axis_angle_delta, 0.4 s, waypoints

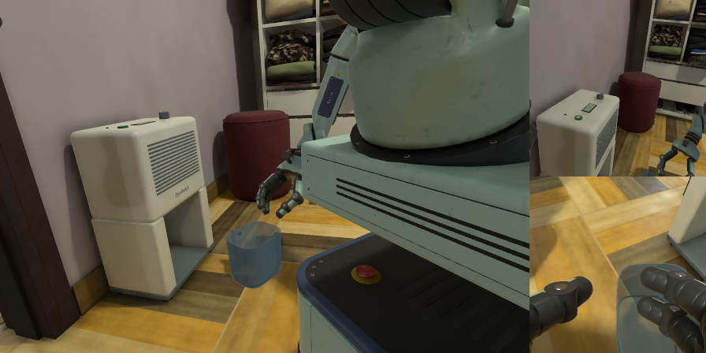R 554 96 237, -21 74 -64, 97 26 -1, 42, tips 0 -35 176, 15 30 178, -15 30 178. L 356 497 712, 88 -48 -7, -46 -87 16, 152, tips 0 92 177, 15 -91 178, -15 -91 178. Camera -120 468 579, 84 -44 -30, -48 -87 -7

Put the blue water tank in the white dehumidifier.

right position: -0.3 1.8 -3.8; rotation: -0.59 -0.33 0.74 5.1; gripper: 4.0; thumb: 0.0 0.2 0.0; index: 0.0 0.1 0.0; middle: 0.0 0.1 0.0
left position: 0.0 0.0 0.0; rotation: -0.40 -0.65 -0.65 0.1
